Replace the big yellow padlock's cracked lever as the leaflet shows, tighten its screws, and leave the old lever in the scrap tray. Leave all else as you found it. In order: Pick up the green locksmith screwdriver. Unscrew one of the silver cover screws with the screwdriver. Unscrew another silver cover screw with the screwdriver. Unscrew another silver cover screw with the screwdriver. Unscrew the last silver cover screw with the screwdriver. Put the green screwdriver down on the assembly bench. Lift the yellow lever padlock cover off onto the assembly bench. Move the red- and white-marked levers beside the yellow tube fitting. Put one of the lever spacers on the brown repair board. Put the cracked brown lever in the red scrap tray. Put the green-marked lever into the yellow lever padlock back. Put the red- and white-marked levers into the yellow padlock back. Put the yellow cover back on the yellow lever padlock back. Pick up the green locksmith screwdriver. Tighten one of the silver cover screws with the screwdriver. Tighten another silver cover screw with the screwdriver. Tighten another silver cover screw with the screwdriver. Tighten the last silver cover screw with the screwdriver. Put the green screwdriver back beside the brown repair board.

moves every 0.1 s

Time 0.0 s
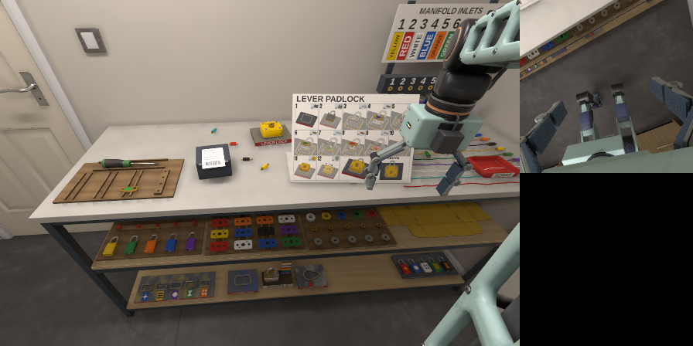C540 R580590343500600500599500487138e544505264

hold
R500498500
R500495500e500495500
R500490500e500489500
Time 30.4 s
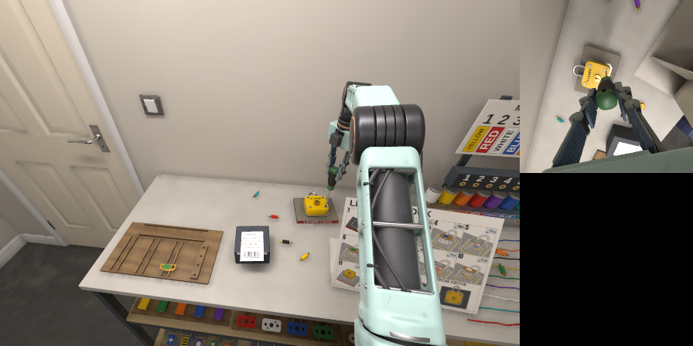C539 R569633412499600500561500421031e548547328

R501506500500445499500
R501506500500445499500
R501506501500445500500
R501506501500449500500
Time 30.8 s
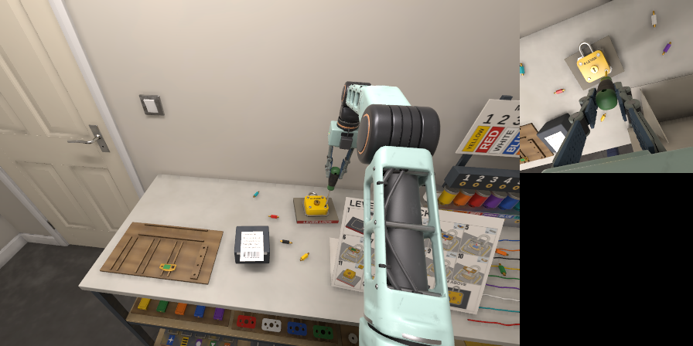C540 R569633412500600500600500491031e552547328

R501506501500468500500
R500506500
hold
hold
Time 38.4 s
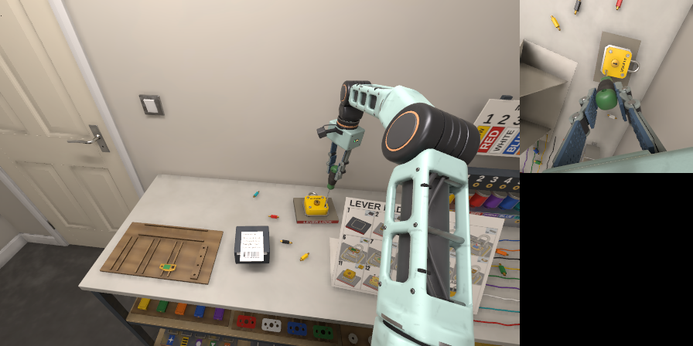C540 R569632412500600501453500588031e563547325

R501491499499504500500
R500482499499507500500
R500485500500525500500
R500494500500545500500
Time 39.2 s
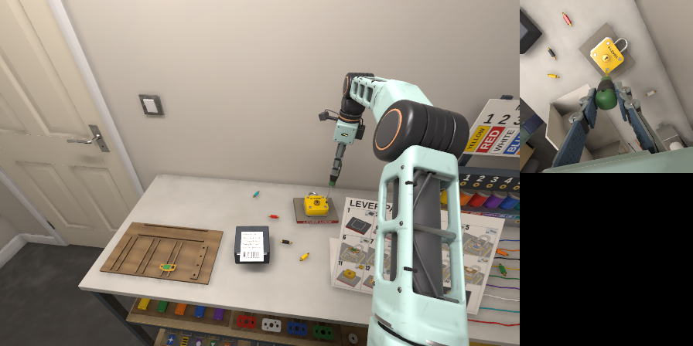C540 R569627411500600500550500587031e558545325

R500499500500555500500
R500499500500555500500
R500500500500555500500
R500500500500555500500
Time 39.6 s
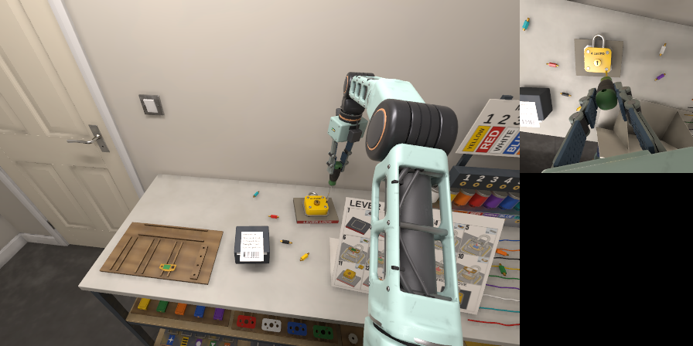C540 R569627411500600500598500521031e554545325

R500500500499555500500
R500500500499556500500
R500500500500555500500
R500500500500556500500
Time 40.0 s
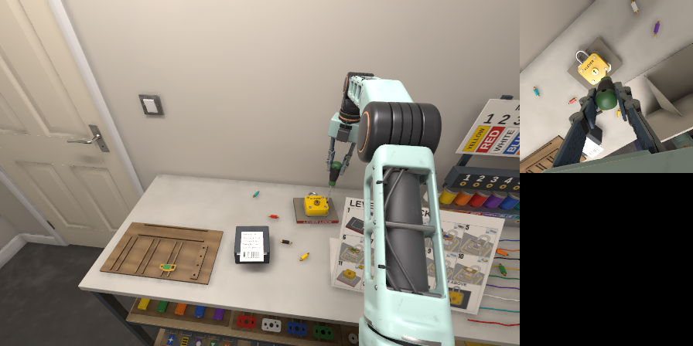C540 R569627411500600499587500450031e550545326

R500499500500556500500
R500500500500555500500
R500500500500554500500
R500500500500555500500
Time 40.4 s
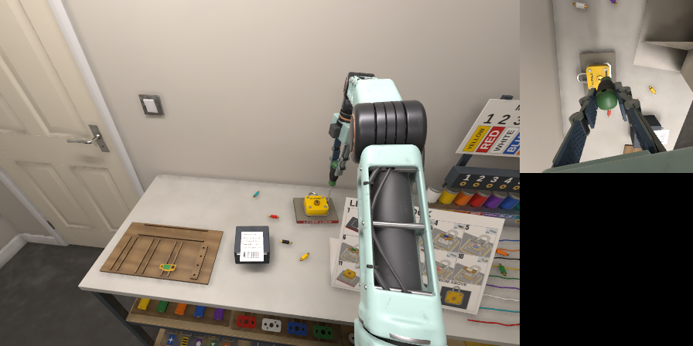C540 R569627411500600500521500402031e547545327

R500500500500556500500
R500500500500556500500
R500499500500555500500
R500500500500551500500
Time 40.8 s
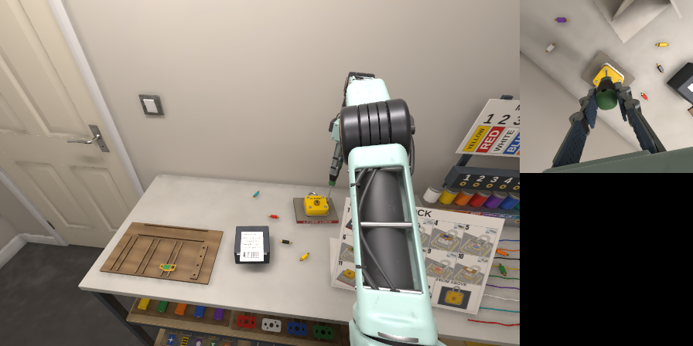C540 R569627411500600500433500426031e543546328

R500500500500531500500
R500500500500511500500
hold
hold
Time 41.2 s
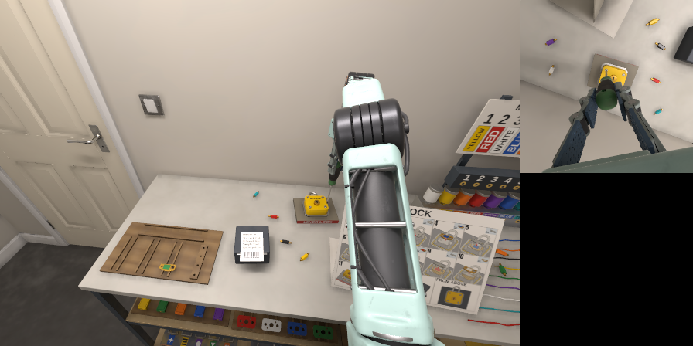C540 R569627411500600500415500448031e542546328

R500508501500507500500
R500516502500513500500
R500516501500509500500
R500509500500499500500
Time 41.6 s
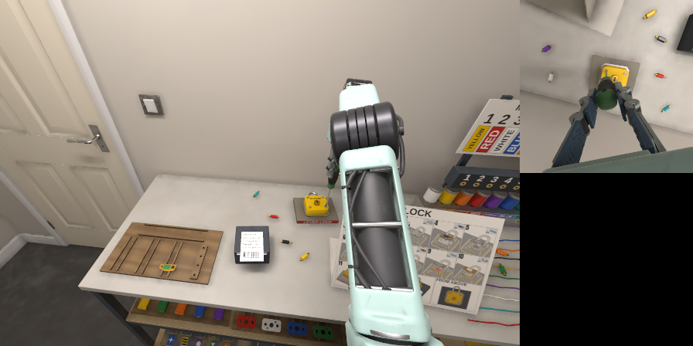C540 R569632412500600500409500458031e541548329

R500503499500479500500
R500501499500458500500
R500501499500449500500
R501501499500448500500
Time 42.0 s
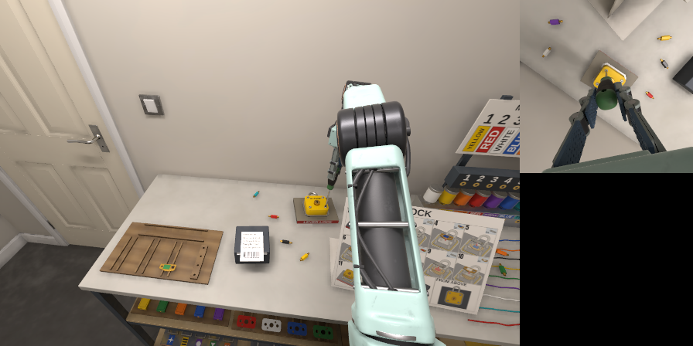C540 R569633412500600501442500419031e543547328

R501501500500447499500
R501501500500447499500
R501501500500447499500
R501501500500448499500
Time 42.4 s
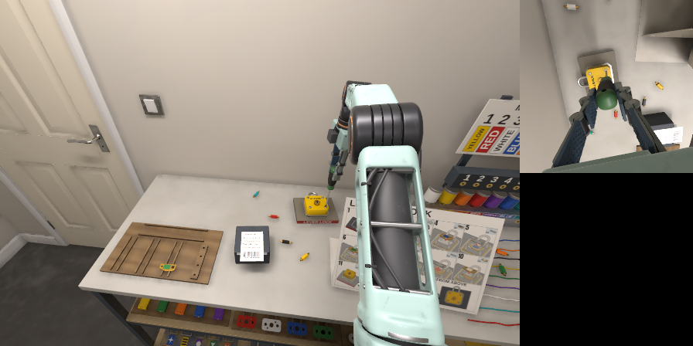C540 R569633412500600500508500400031e547546328

R501501500500448499500
R501501500500448499500
R501501500500448499500
R500501501500447500500
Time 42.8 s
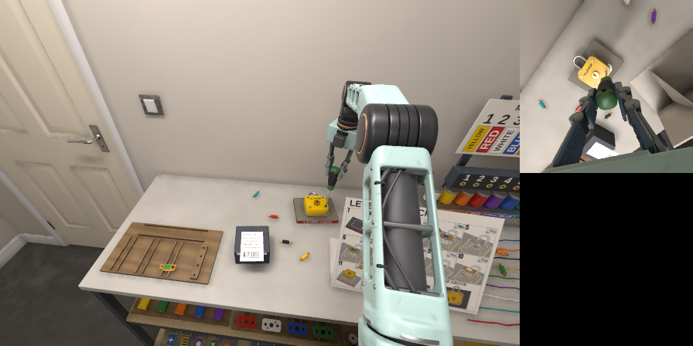C540 R569633412500600500577500436031e551546327

R500501501500448500500
R500501500500448500500
R500501500501447500500
R500501500501447500500
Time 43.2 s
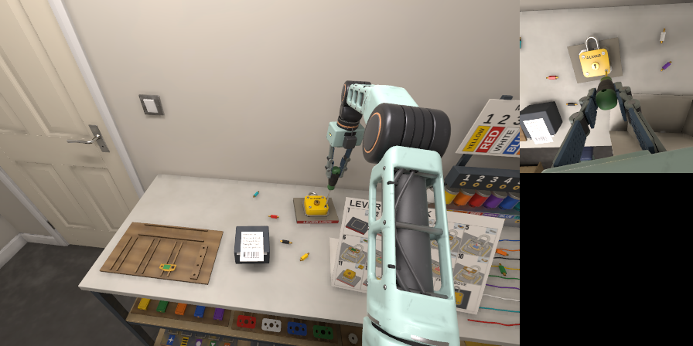C540 R569633412500600500598500520031e555547327

R500501501500447500500
R500501501500447500500
R499501500500447500500
R499501500501448501500
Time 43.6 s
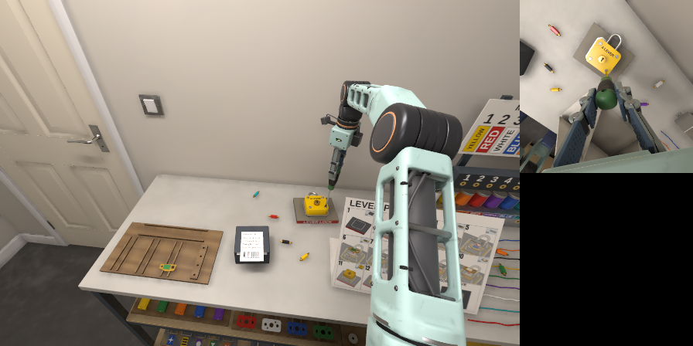C540 R569633412501600500554500584031e558547326

R500501500500448501500
R499501500500448501500
R499501500500447501500
R499501499500447501500
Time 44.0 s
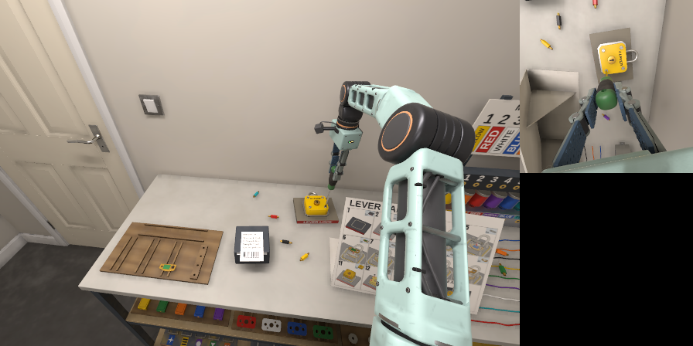C540 R569633412501600500488500599031e562548325

R499501500499446501500
R499501499499452501500
R500500499499474501500
R500497499500496501500
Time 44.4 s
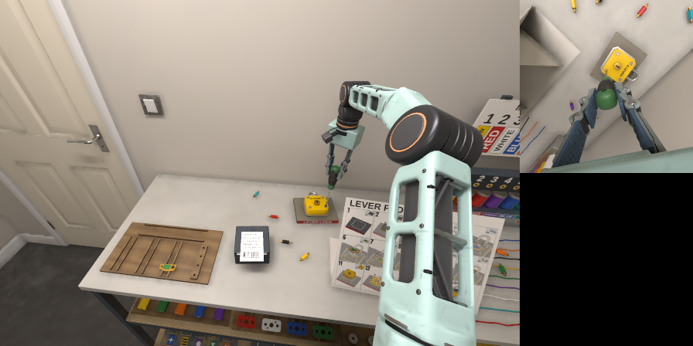C540 R569633412501600501425500566031e565548325

R500488499499505501500
R499480499499508501500
R500485500500526500500
R500494500500545500500
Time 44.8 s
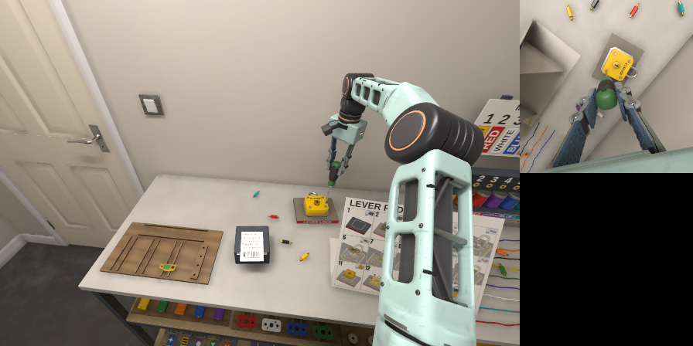C540 R569627411500600500440500580031e563547324

R500499501500553500500
R500500501500554500500
R500500500500555500500
R500500500499555500500
